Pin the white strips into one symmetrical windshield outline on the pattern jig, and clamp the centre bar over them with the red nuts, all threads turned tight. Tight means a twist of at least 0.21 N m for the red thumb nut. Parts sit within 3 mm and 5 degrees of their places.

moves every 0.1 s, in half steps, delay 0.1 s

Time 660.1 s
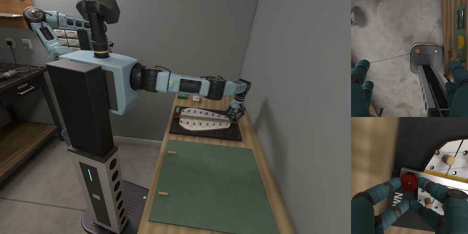C532 R602653502499600509400499499020t518481631i519518631m481505627r481494627e547581446 L396594552500600500593500463112t519566631i519434631m481434631r481566631e326531521

R516498489500646500500
R515498487500646500500
R510498483500646500500
R507498479500648500500
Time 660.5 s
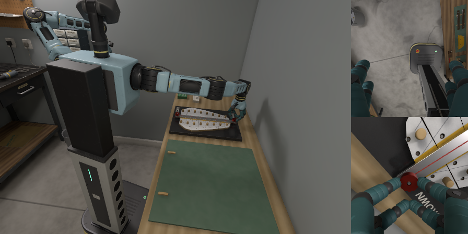C532 R605653501506600505442499582020t518481631i519518631m481505627r481494627e547581446 L396594552500600500593500463112t519566631i519434631m481434631r481566631e326531521

R503498479500648500500
R499498478498642499500
R496498481498622499500e502494510
R496498485500594500500
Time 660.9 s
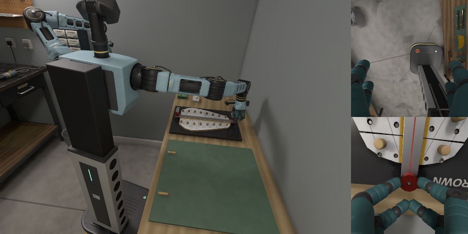C532 R606653497508600499513500599020t518482631i519518631m481505627r481494627e547581446 L396594552500600500593500463112t519566631i519434631m481434631r481566631e326531521

R495498491500558500500
hold
Rt500512495i500481492m500495497r500505497
Rt500507497i500487495m500501500r500499500
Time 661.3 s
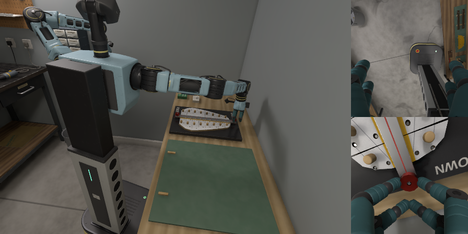C532 R606653496507600496545500589020t518482631i519518631m481505627r481494627e547581446 L396594552500600500593500463112t519566631i519434631m481434631r481566631e326531522

Rt500506498i500490496m500503501r500497501
hold
Rt500503499i500495498m500501500r500499500
Rt500501500i500499500m500498499r500502499
R498498499501494498500t500498500i500502500m500501500r500499500
R497498501501486498500t500496500i500504500m500503500r500497500
R498498504500470500500t500493500i500506500m500512502r500489502
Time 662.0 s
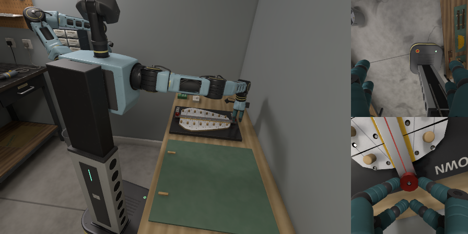C532 R606653496508600497543500590025t518479631i519520631m481507627r481491627e547581446 L396594552500600500593500463112t519566631i519434631m481434631r481566631e326531522

R499496506500446500500i500506500m500514503r500487502
R500494511500416500500t500498500i500503500m500513503r500488502
R498494514500386500500m500509502r500492502
R494494517500366500500r500495501
